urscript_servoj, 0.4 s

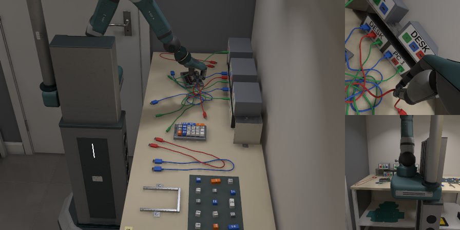R joints 85 15 135 -9 -5, 115 -448 121, -5 -4 -100, 16 -99 3, 0, tips 15 39 124, 17 52 125, 6 45 63. Torso joints 665. Base. Camera -1554 -421 1184, 80 4 -60, 5 -100 0
servoj([1.4753, 0.2655, 2.3616, -0.1645, -0.0857])
rq_move(255)
set_thumb([0.015, 0.039, 0.124])
set_index([0.017, 0.052, 0.125])
set_middle([0.006, 0.045, 0.063])
set_torso([0.665])
set_base([0.000, 0.000, 0.0000])

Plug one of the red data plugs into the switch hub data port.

servoj([1.4021, 0.3516, 2.3837, -0.2775, -0.1380])
set_thumb([0.020, 0.070, 0.109])
set_index([0.023, 0.022, 0.108])
set_base([0.000, 0.000, 0.0005])
